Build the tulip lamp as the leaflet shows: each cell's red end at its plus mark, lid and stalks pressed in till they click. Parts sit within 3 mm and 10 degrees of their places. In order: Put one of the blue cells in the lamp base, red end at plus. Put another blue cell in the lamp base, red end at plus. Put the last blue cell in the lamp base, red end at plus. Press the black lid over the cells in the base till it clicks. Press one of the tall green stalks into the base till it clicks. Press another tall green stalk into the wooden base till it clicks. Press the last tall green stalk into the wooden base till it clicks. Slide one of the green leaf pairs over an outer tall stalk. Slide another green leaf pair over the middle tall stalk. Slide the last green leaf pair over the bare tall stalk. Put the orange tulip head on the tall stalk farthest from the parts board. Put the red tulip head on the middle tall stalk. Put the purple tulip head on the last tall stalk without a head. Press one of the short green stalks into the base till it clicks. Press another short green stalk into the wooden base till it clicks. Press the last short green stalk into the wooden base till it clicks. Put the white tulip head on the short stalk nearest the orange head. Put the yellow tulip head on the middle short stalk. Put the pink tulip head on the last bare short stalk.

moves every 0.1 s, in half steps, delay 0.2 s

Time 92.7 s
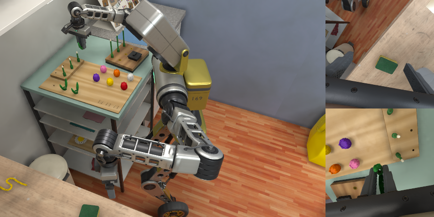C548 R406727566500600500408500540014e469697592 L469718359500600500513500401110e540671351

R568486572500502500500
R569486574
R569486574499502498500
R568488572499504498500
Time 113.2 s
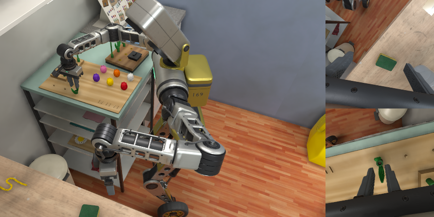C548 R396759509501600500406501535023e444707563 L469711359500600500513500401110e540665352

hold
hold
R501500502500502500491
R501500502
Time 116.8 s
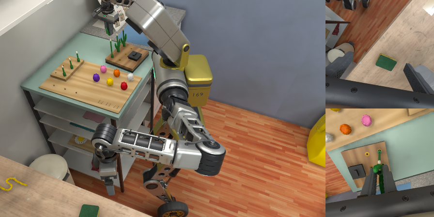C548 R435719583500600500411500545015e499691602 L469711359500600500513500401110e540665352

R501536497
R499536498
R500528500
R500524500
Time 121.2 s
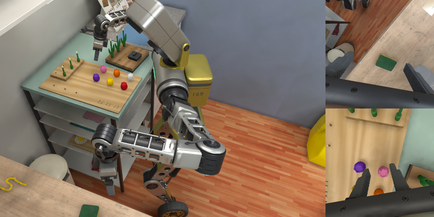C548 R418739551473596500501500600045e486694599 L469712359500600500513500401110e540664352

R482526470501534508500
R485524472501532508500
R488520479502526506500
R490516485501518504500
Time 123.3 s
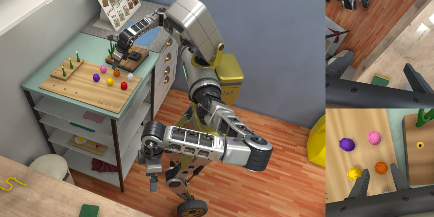C548 R445747547468594512535500594046e506699598 L501712363500600500513500401110e572664356

hold
R500520500
R502538499
R503550501
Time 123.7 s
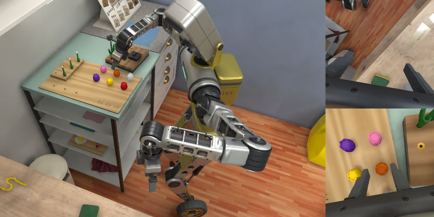C548 R445749546468594512535500594046e506699598 L501711363500600500513500401110e572664356

R502554499
R500550500
R500540500
R500522500
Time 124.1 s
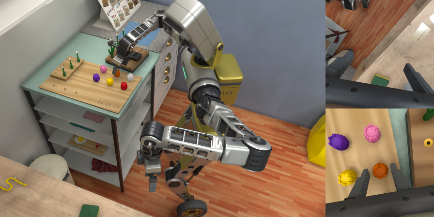C548 R445759546468594512535500594046e506702598 L501711363500600500513500401110e573664356

hold
hold
R501500502500500500497
hold
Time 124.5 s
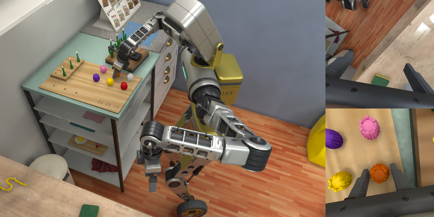C548 R445763546468594512535500594046e506703597 L501711363500600500513500401110e573664356

R500500500
R500500500502500499497
hold
R500498500500500500497
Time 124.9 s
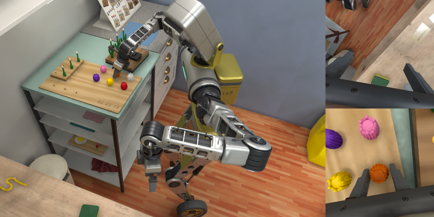C548 R445763547468594512535500594040e506703597 L501711363500600500513500401110e573664356

hold
R500500500500500500497
hold
hold
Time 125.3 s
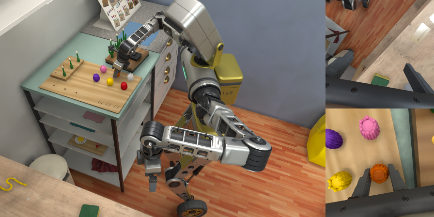C548 R445763547468594512535500594035e506703597 L501711363500600500513500401110e573664356

hold
R500500500500500500497
R500500500500500500496
hold
hold
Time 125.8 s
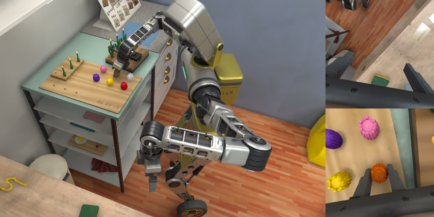C548 R445763547468594512535500594032e506703597 L501711363500600500513500401110e573664356

R500494500
R500488500500500500497
R500482500500500500496
R501476502
R503462518500502500500
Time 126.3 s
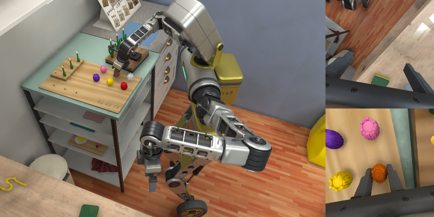C548 R445761547468594512535499594029e506703597 L501711363500600500513500401110e573664356

R506448538
R510440560498502501500
R515440578500504500500
R514440587500506500500
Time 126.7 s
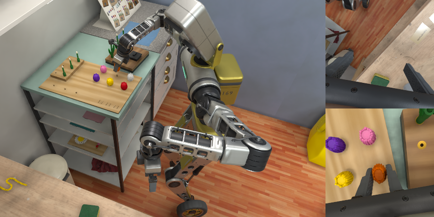C548 R446751552468594512536500593027e513698601 L501711363500600500513500401110e573664356

R515442590499506498500
R516444592
R516448592500504500500
R514450593500506500500
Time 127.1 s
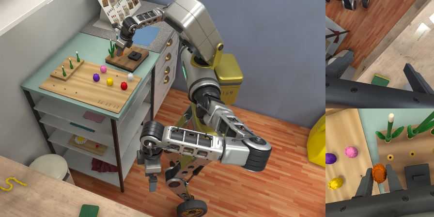C548 R450737575469594513539500592028e528692606 L501711363500600500513500401110e573664356

R516454597502506499500
R516458599502506499500e540496504
R517462594e530500501
R514470576500504500500
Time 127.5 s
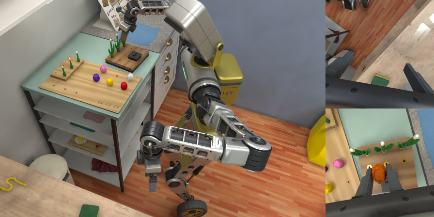C548 R454726596470594515543500590028e539689607 L501711363500600500513500401110e573664356

R511480556
R503490529
hold
R500500500
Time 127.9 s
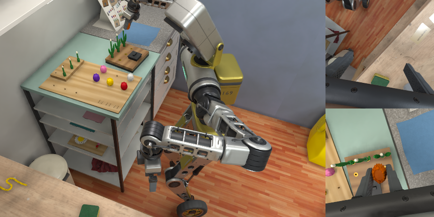C548 R456721609470594515545500590028e542689607 L501711363500600500513500401110e573664356

hold
R496500501
R478502510
R463504521
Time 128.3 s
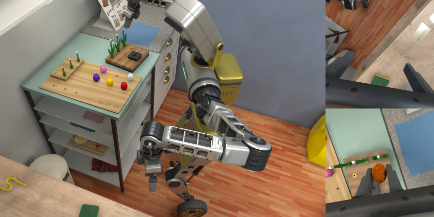C548 R456721609470594515545500589028e542689607 L501711363500600500513500401110e573664356

R466510517
R478518510
R491522505
R498524501
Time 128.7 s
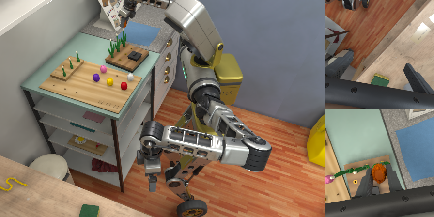C548 R450724612470594515545500589028e536690607 L501711363500600500513500401110e573664356

R500522500
R500522500500500500516
R500518500
R501512502
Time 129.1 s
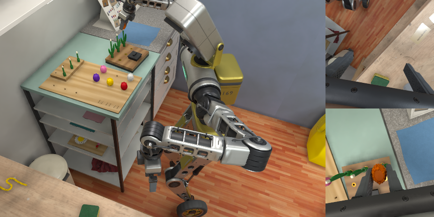C548 R449728612469594515545500589030e537690607 L501711363500600500513500401110e573664356

hold
hold
hold
R500488500
R500478500
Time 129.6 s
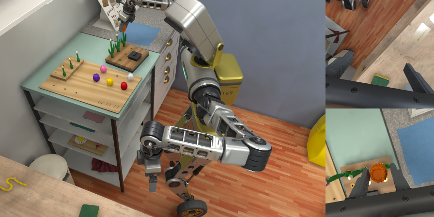C548 R449729613470594515545500589044e537690607 L501711363500600500513500401110e573664356

R499468498
R500462496
R501456480
R503458458499500498500
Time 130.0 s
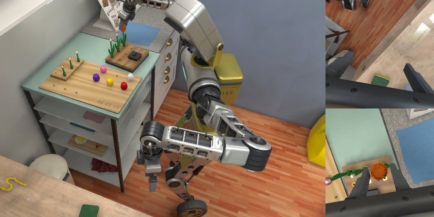C548 R449723612470594515545500589044e536690607 L501711363500600500513500401110e573664356

R508476431499498496500
R509500411498496494500
R510516404498496494500
R510526404498496494500
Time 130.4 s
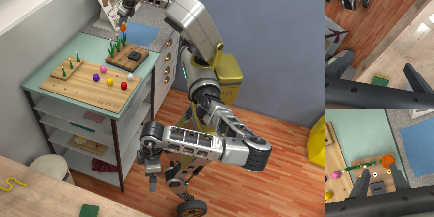C548 R451717598472595514543500590044e532690606 L501711363500600500513500401110e573664356

R510530404498498494500
R511532406496498495500
R509532407496496495500
R509534407498496494500
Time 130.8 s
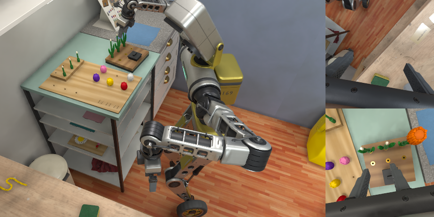C548 R453723579474596513542499591044e526691605 L501711363500600500513500401110e573664356

R509538407498496494500
R510538408496496495500e447510484
R511538410496496495500e445508478
R511540410499498496500
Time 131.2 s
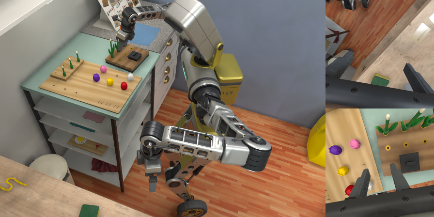C548 R455731558478597510539499592044e515694602 L501711363500600500513500401110e573664356

R511542410498498494500
R509544411498496494500
R510544413497496497500
R509542417497496497500
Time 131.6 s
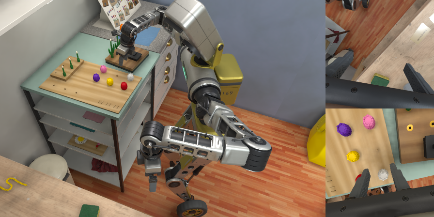C548 R457741536481598508537499593044e500699595 L501711363500600500513500401110e573664356

R507534433499498496500
R506524453499498496500
R503512475
hold
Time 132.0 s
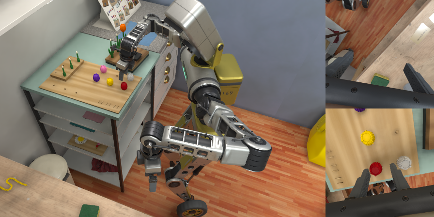C548 R459749521484598507535499594044e490704585 L501711363500600500513500401110e573664356

hold
hold
hold
R501516502
R501534502
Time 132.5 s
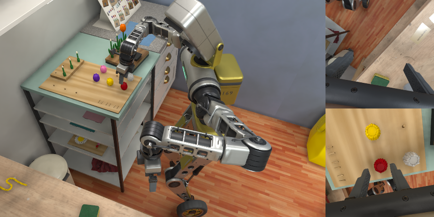C548 R459749520484599506535500594044e489704585 L501711363500600500513500401110e573664356

R501544502
R500548500
R500544500
R500534500e503506501
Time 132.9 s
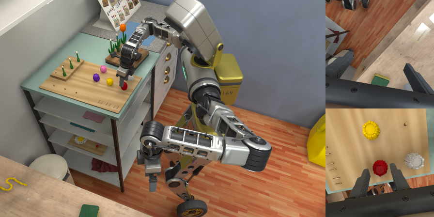C548 R459758520484599506535500594044e491708585 L501711363500600500513500401110e573664356

R500518500
hold
hold
R502500499500500500497
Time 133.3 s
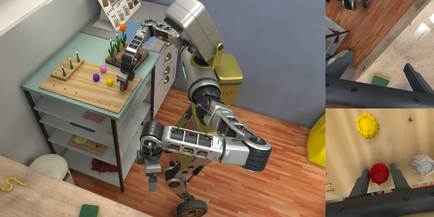C548 R459763520484599506535500594044e491709585 L501711363500600500513500401110e573664356

R500500500500500500496
hold
R500500500500500500497
hold
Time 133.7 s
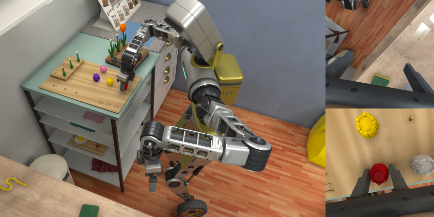C548 R459763520484599506535500594040e491709585 L501711363500600500513500401110e573664356

R500500500500500500497
hold
hold
hold
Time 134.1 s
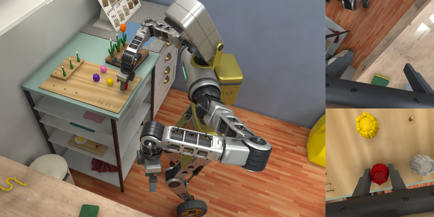C548 R459763520484599506535500594034e491709585 L501711363500600500513500401110e573664356

R500500500500500500497
R500500500500500500496
hold
hold
R500494500
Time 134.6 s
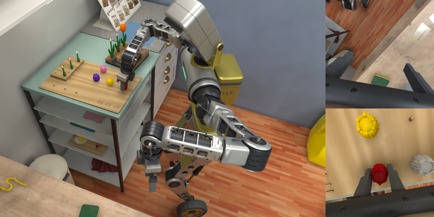C548 R459763520484599506535500594031e491709585 L501711363500600500513500401110e573664356

R500488500500500500497
R500482500500500500496
R499476503
R496462519
R495450536500502500500
